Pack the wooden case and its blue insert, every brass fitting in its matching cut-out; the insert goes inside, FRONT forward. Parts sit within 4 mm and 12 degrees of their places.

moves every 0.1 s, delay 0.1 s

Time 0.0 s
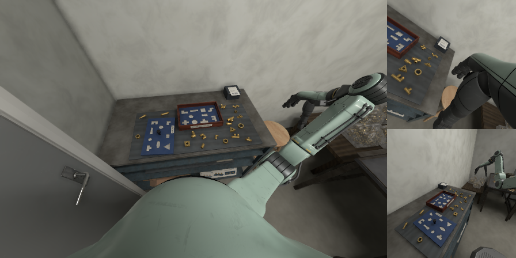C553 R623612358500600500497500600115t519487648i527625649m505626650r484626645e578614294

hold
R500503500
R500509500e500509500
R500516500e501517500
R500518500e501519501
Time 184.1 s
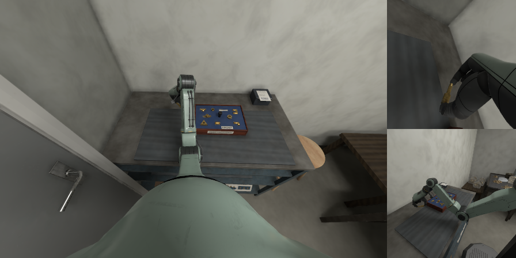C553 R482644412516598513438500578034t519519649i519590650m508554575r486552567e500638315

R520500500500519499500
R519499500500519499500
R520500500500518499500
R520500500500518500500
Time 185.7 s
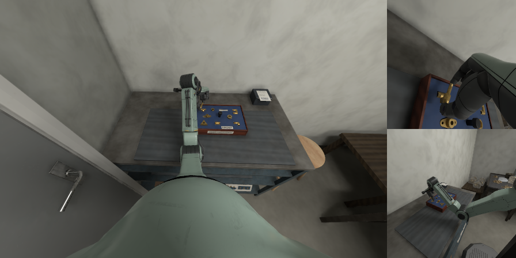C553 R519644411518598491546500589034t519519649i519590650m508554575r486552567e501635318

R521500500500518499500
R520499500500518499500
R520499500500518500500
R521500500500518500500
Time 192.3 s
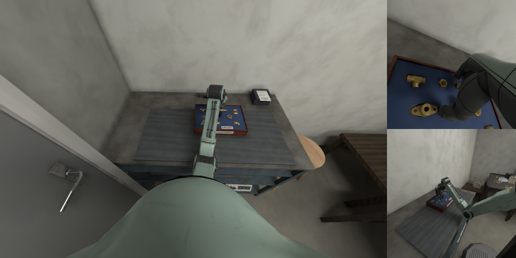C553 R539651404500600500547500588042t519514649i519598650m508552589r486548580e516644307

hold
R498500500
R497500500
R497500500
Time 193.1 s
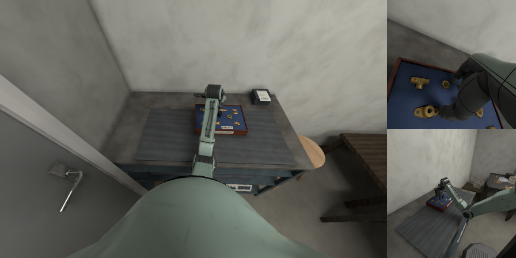C553 R537651405500600500547500588042t519514649i519598650m508552589r486548580e515644308

R502499499
R502495500
R501490500
R500484500
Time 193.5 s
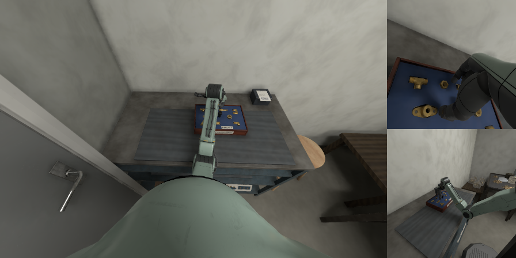C553 R538649404500600500547500588042t519514649i519598650m508552589r486548580e515643308

R500480500
R500480500
R500483500
R500490500
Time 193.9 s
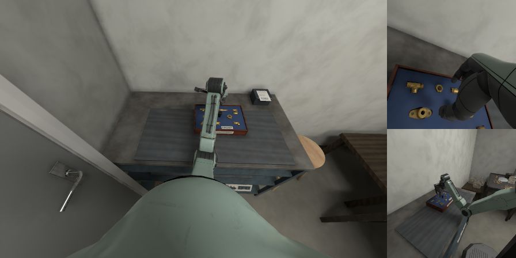C553 R538640405500600500547500588042t519514649i519598650m508552589r486548580e516639312

hold
hold
hold
R505496486502499499500
R511492470504498499500
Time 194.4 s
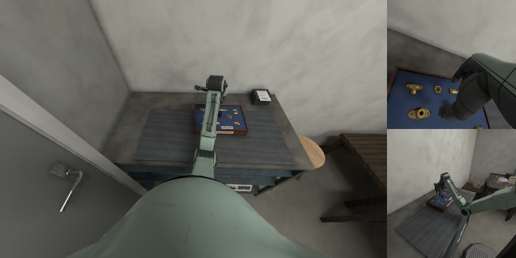C553 R538639404500600500547500588042t519514649i519598650m508552589r486548580e517640311

R516489459506497499500
R519487453506497499500
R520487450506497499500
R519487450506497498500
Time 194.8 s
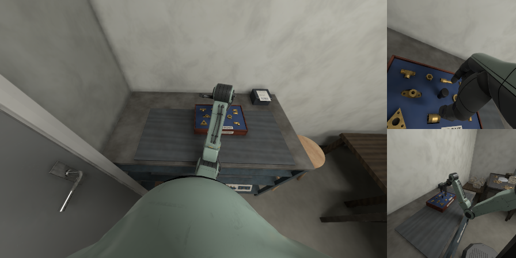C553 R545634386502600510543490590042t519514649i519598650m508552589r486548580e521649299

R519487450505498498500
R520487450505498499500
R520487451505497499500
R518488453505497498500
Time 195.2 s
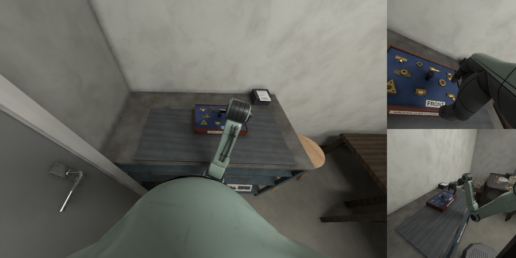C553 R554628364504598520539480590042t519514649i519598650m508552589r486548580e527654287

R515490460504498499500
R512492469503498499500
R507496484
R503499495
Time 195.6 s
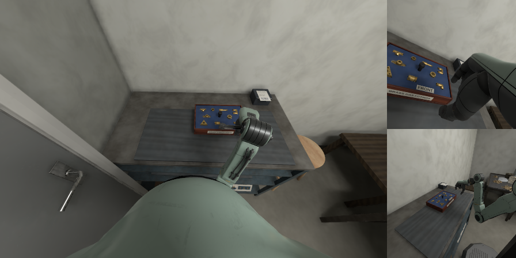C553 R560624349506596527535473590042t519514649i519598650m508552589r486548580e531656279

R500500500
hold
hold
hold
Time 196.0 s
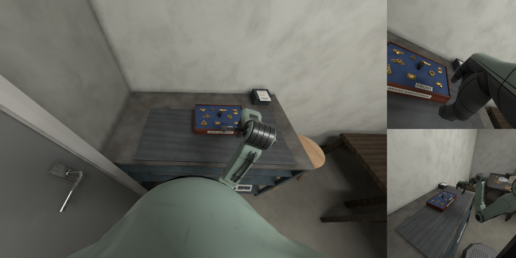C553 R561624349506596526535474590042t519514649i519598650m508552589r486548580e531656279

hold
hold
hold
hold
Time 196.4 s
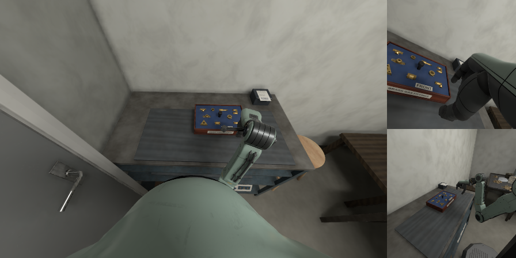C553 R560624349506596526535474590042t519514649i519598650m508552589r486548580e531656279

hold
hold
hold
hold
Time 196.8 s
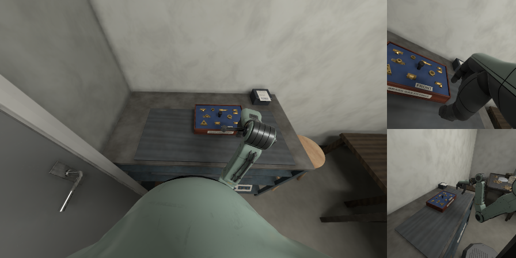C553 R560624349506596526535474590042t519514649i519598650m508552589r486548580e531656279

done
